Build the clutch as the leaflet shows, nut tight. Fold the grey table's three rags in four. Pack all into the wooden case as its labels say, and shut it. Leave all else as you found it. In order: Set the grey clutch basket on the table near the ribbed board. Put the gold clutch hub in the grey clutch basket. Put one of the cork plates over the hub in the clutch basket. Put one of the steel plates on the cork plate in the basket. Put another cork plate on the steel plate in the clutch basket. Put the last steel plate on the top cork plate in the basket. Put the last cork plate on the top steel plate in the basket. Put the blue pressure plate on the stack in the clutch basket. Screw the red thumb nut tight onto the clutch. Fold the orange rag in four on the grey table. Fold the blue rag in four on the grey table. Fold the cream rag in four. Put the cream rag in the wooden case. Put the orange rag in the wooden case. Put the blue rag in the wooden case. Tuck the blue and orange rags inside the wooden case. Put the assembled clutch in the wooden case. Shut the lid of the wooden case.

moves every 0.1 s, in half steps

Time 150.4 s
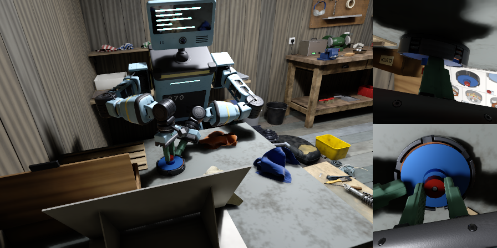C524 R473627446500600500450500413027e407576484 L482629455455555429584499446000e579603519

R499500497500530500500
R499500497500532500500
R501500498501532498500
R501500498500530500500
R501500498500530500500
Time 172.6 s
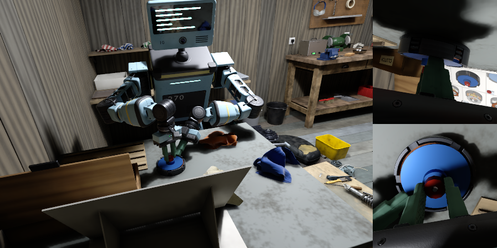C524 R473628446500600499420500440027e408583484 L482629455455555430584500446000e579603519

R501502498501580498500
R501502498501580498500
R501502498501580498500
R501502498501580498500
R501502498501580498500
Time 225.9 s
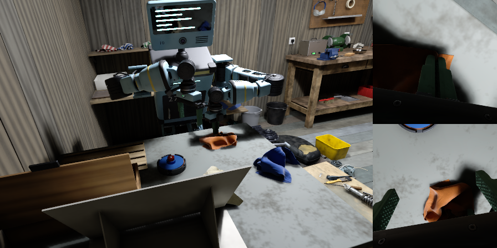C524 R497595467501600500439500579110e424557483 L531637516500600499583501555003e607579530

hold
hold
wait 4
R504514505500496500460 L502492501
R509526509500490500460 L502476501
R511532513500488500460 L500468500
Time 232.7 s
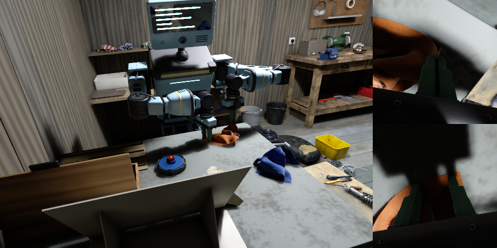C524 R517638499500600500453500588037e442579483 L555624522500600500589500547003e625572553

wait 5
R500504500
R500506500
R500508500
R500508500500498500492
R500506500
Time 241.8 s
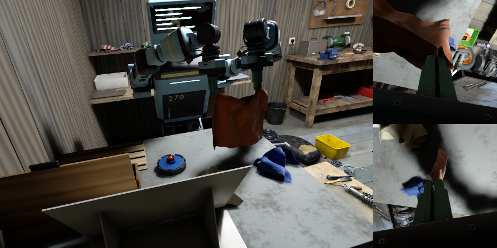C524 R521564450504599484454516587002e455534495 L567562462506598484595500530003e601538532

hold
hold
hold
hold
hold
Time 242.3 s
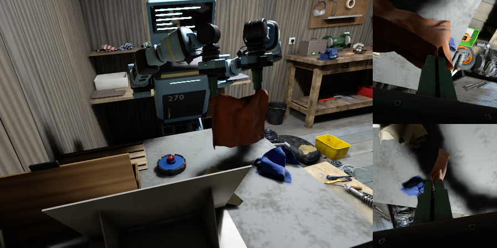C524 R521564450504599484454516587002e455534495 L567562462506598484595500530003e601538532

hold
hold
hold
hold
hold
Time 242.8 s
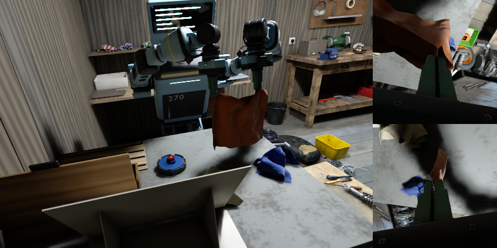C524 R521564450504599484454516587002e455534495 L567562462506598484595500530003e601538532

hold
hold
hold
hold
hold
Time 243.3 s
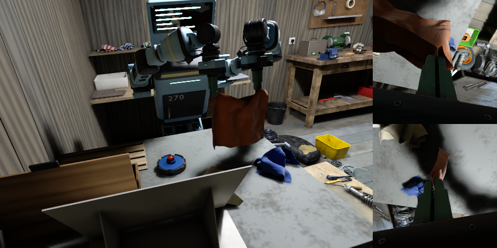C524 R521564450504599484454516587002e455534495 L567562462506598484595500530003e601538532

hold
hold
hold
R498500499 L502500501
R495500497 L506500501
R492500498 L508500502
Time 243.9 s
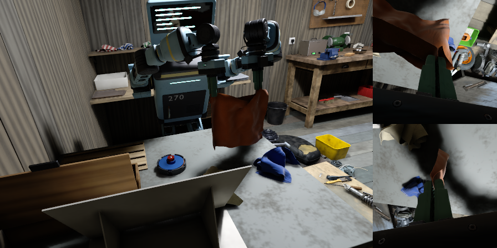C524 R520564450504599484454516587002e455534495 L568562463506598484595500530003e601538532

R492500498 L508500502
R492500498 L508500502
R492500498 L508500502
R492500498 L507500504
R493500496 L507500504
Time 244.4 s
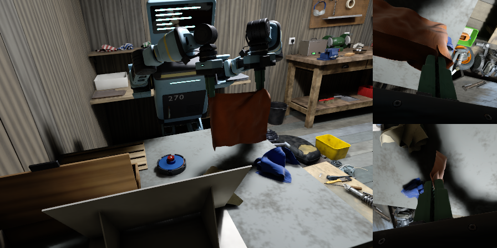C524 R518564449504599484454516587002e452534494 L570563463506598484595500530003e602538533

R491500495 L508500502
R490500497 L508500502
R502500501 L500500500
hold
hold
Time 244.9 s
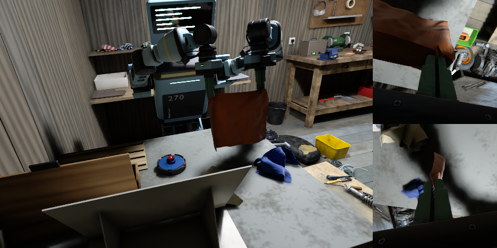C524 R518564449505599484454516587002e452534494 L571563464505599484595500530003e603538534

L500500500
hold
hold
hold
hold
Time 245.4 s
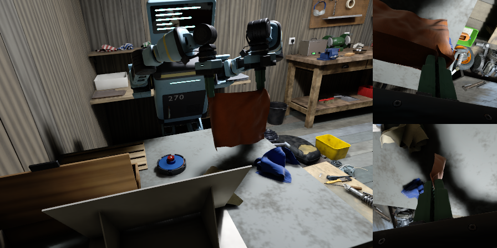C524 R518564449505599484454516587002e452534494 L570563464505598484595500530003e603538534

hold
hold
hold
hold
hold
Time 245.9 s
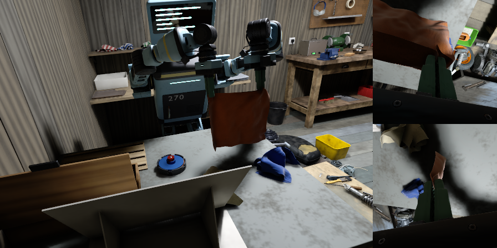C524 R518564449505599484454516587002e452534494 L570563464505598484595500530003e603538534

hold
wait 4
R500516504504502500500 L498518504504500502500
R501534507508502502500 L494538506510500503500
R501544507510502503500 L494550506511500504500
R501542510510500503500 L493548508511500504500
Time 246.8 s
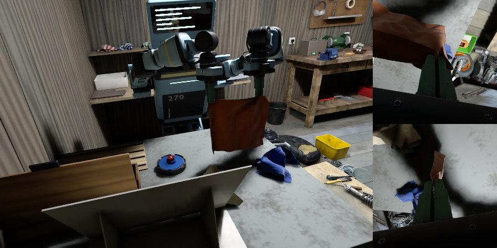C524 R518570450503599489454512588002e452537492 L570569464504599489595500530003e604541533

R496540520508500502500 L492542519507502504500
R491538529 L488536530504502502500
R488536534504498500500 L488534534504500502500
R488534534 L488536534
R489536533504498500500 L491536534504500500500
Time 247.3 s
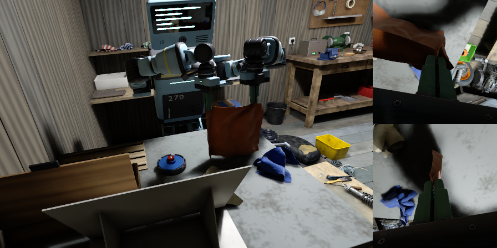C524 R516580458502600493453507588002e445541488 L567579472502600493595500530003e608547535

R489538533 L490538535504500500500
R491536534504500502500 L490536535504500502500
R490536535504498502500 L488536534504500502500
R488536534504498502500 L490536535504500502500e516510516
R489536533504498502500 L490536535504500500500
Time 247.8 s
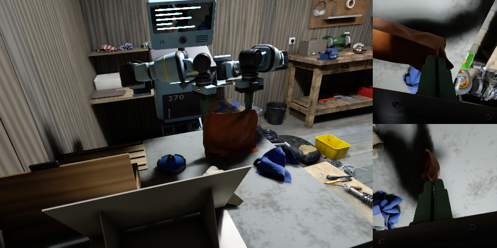C524 R513590467501600496452504588002e438545486 L564590481501600496595500530003e613551539

R489536533504500500500 L489534533504500502500
R489536533504500500500 L489536533504500502500
R489536533504498502500 L491536534504500502500
R490536535504498502500 L490536535504500500500
R489536537 L489536537
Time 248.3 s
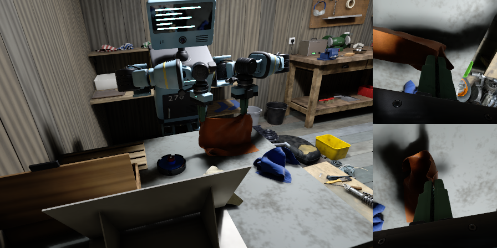C524 R510601477500600499451501587002e434550484 L561600491500600500595500530003e617555542

R487538536 L489538537502502501500
R486540538502498501500 L488538539
R488538539 L488538539
R489536537500498500500 L489536537
R487538536 L489538537e509508512
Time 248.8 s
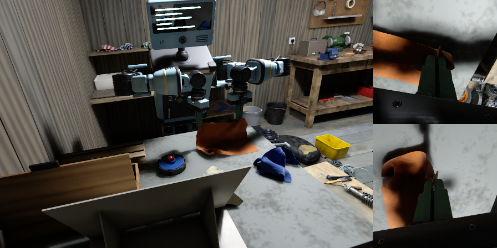C524 R507611487500600499450500587002e430554483 L558610501500600500596500530003e620560545

R487538536 L488538539
R488538539500498500500 L488536539
R488538539 L488538539
R489538537502498501500 L489538537
R487536536 L489536537
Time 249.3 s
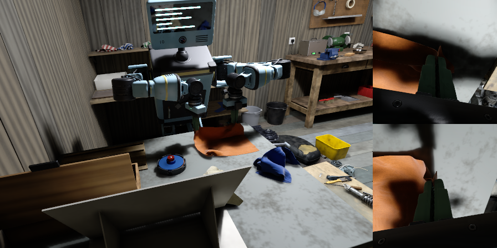C524 R504621497500600500449500586002e429559482 L554621511500600500596500529003e622564548

R489538537501498498500 L489538537
R488538539 L488538539
R489536537500498500500e504496500 L489534537
R493528533502496501500e524430511 L491528529e504510502
R496520520502498501500e536376526 L494520519
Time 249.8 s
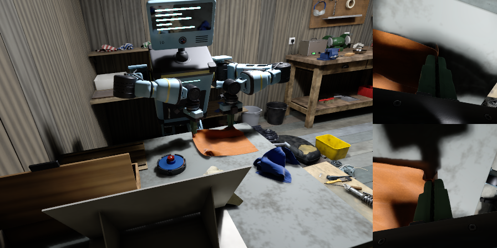C524 R501630506500600500447500585002e430556483 L552629520500600500596500530003e623568549

R495514509e538380534 L497514514
R492516510500502500500e542402539 L496518516
R492522519e553414545 L493524521
R495522513e550438538 L493522517
R498520504e529476518 L492518507
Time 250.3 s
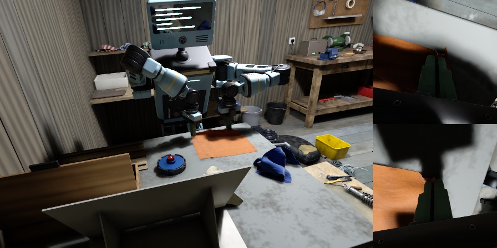C524 R500635510500600500448500585002e443531493 L550635524500600500596500529003e623571549

R499514497 L493514501
hold
hold
L500500500
hold
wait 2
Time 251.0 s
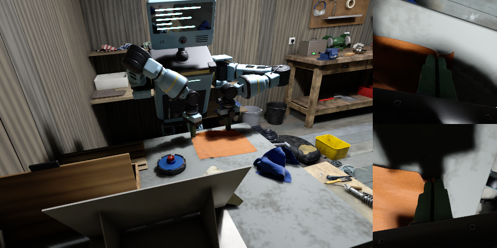C524 R500636509500600500448500585002e444531493 L549636524500600500596500529003e622572548

R499492502
R497480505
R495474509
R497478510
R498492504
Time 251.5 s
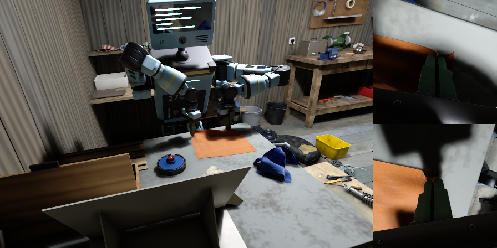C524 R499632511500600500448500585002e442528494 L549636524500600500596500529003e622572548

R502506496
R504514489
R504518484
R506518481
R505516482
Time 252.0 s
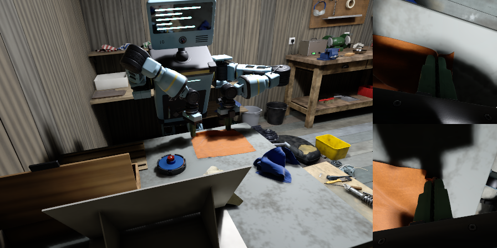C524 R500635508500600500448500585002e443531493 L549636524500600500596500529003e622572548

R505512487
R502512492
hold
hold
R500502500
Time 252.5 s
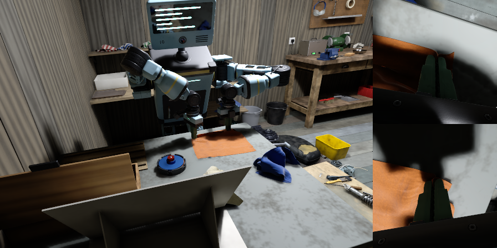C524 R501637506500600500448500585002e443532492 L549636524500600500596500529003e622572548

hold
R500502500500500500513 L500500500500500500513
R496504507 L506502501
R494504515500500500525 L510504503500500500522
R492502519e512486511 L513504505
R490502518500500500508e517474519 L515502506500500500508
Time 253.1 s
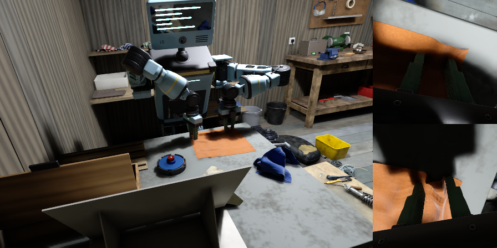C524 R500638508500600500448500585031e444531493 L551637525500600500596500530031e623572550

R492500514e518472521 L513500505
R493498512e516474520 L508498502
R494486506 L504484500
R499470502 L501470498
R500464500 L500462500
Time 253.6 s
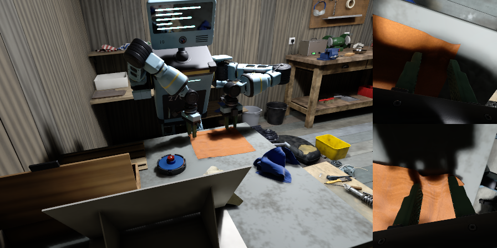C524 R498635511500600500448500585037e446525497 L553634525500600500596500530038e625570553

R499462497500500500540 L500460500500500500540
R500456479500502500540 L500454496500500500540
R501448460500502500540 L498448487500500500540
R503444449500504500540 L497446485500498500540
R503444449500504500540e458502493 L497446485501498498540
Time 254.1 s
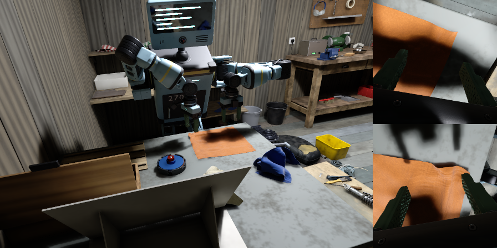C524 R498622504500600500449500586080e437521498 L553621523500600499595501530082e624564552

R502444451499502502530e457512488 L498446487501500498528
R500446450499502502500 L496446486e491466495
R501444448500504500500 L497444485
R503444449 L499444486
R502444451500504500500e482502499 L499446486
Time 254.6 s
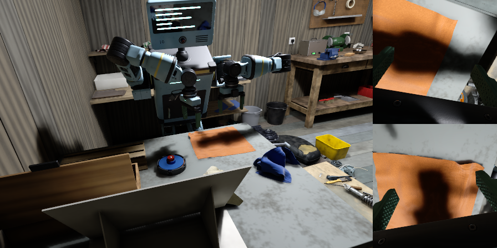C524 R499607490500600500452500588110e428522496 L552606520500600500595500530110e622556550

R503444449e482514490 L497444485
R503444449e489512492 L496444486
R501448453500502500500e496502498 L498448487
R499468472e499498502 L499470493
R500490491 L499490497
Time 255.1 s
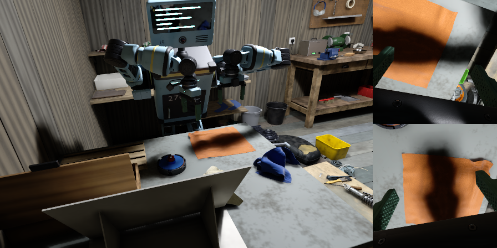C524 R499593478500600500454500589110e425523495 L551593517500600500595500530110e620550549

hold
hold
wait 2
R500512513500502500460 L503514504500484500460
R499526527500502500460 L505526507500470500460
R499532531499502502460 L504530509502464501460
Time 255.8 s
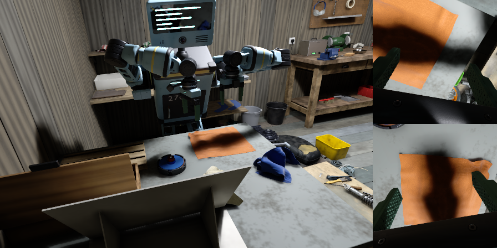C524 R499595480500600500454500589100e425523495 L552594517500600500593500537095e621551550

R499530531500500500460 L504530509500464500460
R499530531500500500460 L505530507500466500460e504504509
R499530531500502500469 L504530509500466500500
R498530533 L504530509500464500500
R499530531 L504530509500466500500
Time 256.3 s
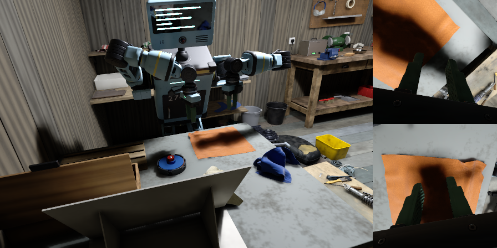C524 R499604490500600500455500589033e426524495 L553603520500600500573500568033e623554552

R499532531 L504530509500466500500
R499532531 L504530509500464500500
R499530531 L504530509500464500500
R498530533500502500500 L504532509500466500500
R498530533 L505530507500466500500e502510505
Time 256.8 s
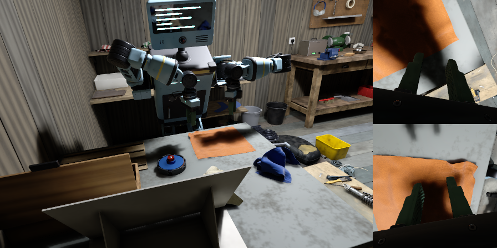C524 R498613498500600500456500590033e429524495 L554612522500600500548500588033e624558554

R499528531 L503530506500466500500e505504507
R499530531 L502530508500464500500e505506507
R499530531 L504530509500464500500e503516504
R499530531500502500500 L504528509500466500500e504518505
R501530532e539474521 L504530509500466500500e503512506
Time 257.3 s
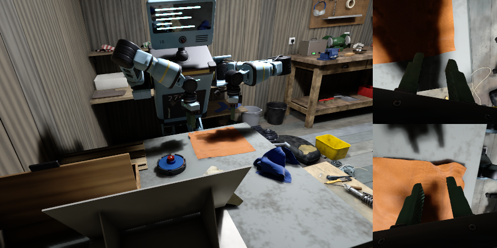C524 R498620507500600499457501590033e434524495 L555620524499600500516500599033e625561555

R498534533e553458540 L504532509500466500500
R499528531e562448554 L504528509500466500500
R499528531e565456556 L504530509500464500500
R498528529500502500500e561466551 L504530509500466500500
R498516517e537482532 L503516504500480500500
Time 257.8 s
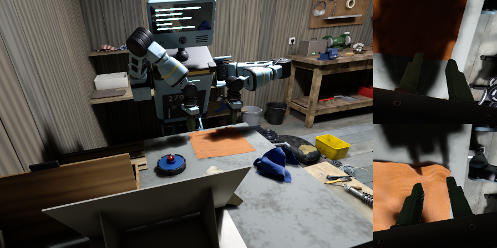C524 R498629515500600499457501590033e450514508 L556628526499600500484500599033e627565557

R499506506 L502506501
hold
hold
R497510496 L496512503
R496522495 L495524504
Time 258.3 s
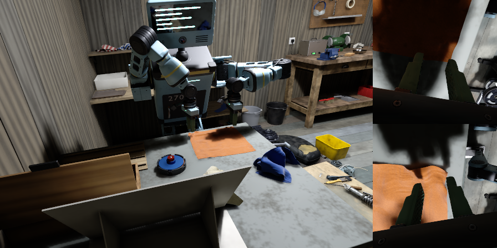C524 R498630516500600499458501591033e452513509 L556629526499600500481500598033e627565557

R494528494e525508504 L493528505
R495526493e526504510 L493526505
R497520496 L495520504
R498514499 L499514502
R498510499 L500510500
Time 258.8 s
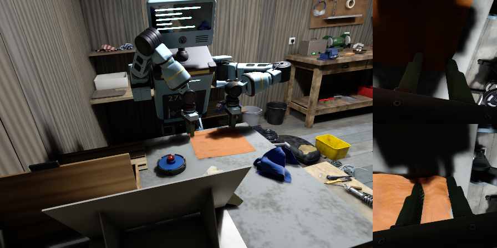C524 R496636515500600499458500591033e458515510 L555636528499600500481500598033e626569555

R500510500 L500508500
hold
L500502500
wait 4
R500502500
R500504500 L500504500
R500506500 L500506500
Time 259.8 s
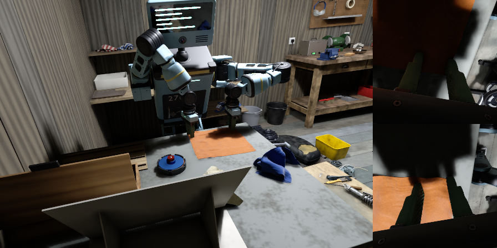C524 R496638515500600499458501591033e459516510 L555637528499600500481500598033e626569555

L500506500
hold
hold
R500504500500500500493 L500506500500500500494
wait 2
R501506498
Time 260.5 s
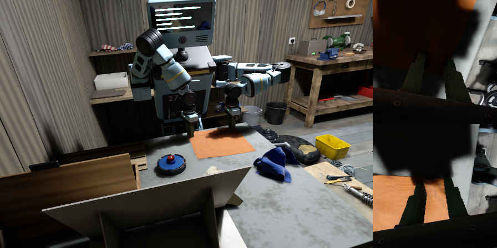C524 R496638515500600500458500591026e459516510 L555637528500600499481501598027e626569555

R501504498500500500495 L499506502502500501494
hold
hold
R500506500
R500506500500500500494 L502504501502500501495
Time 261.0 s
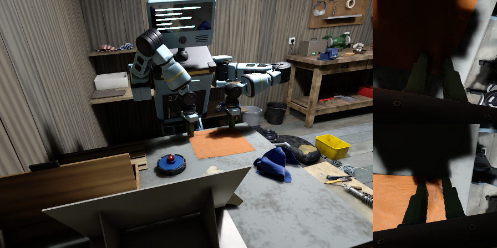C524 R496638515500600500458500591021e459516510 L555637528500600499481501598021e626569555

L502506501
R501504498
hold
R501504498500500500495 L500506500500500500494
hold
R500506500
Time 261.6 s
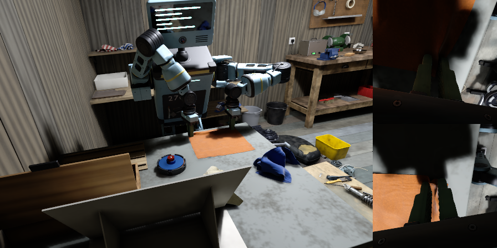C524 R497638515500600500457500590011e459516510 L555637528500600499482501598011e626569555

hold
R500504500500500500497 L500506500502500501497
R500504500500500500497
R499506497500500500497
hold
